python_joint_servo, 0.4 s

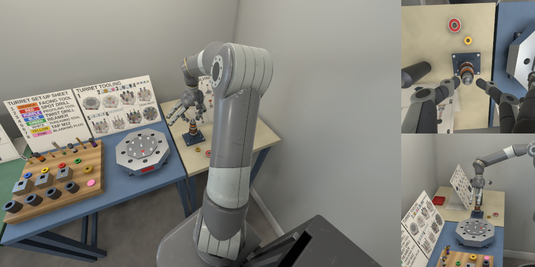R joints 50 26 29 94 -33 75 -110, 555 -255 1016, 1 3 -100, 34 94 3, 35, tips 0 -30 176, 30 125 157, 0 28 178, -30 124 157. Torso joints 715. Base. Head -37 46. Camera 4 108 1585, 55 -42 -73, -61 -80 0
arm.servo_j([0.876, 0.453, 0.503, 1.641, -0.569, 1.308, -1.912])
arm.gripper.move(0.035)
arm.move_thumb(0.000, -0.030, 0.176)
arm.move_index(0.030, 0.125, 0.157)
arm.move_middle(0.000, 0.028, 0.178)
arm.move_ring(-0.030, 0.124, 0.157)
torso.move(0.715)
base.move(0.000, 0.000, 0.000)
head.move(-0.650, 0.811)

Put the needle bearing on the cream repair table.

arm.servo_j([0.875, 0.461, 0.501, 1.656, -0.565, 1.279, -1.899])
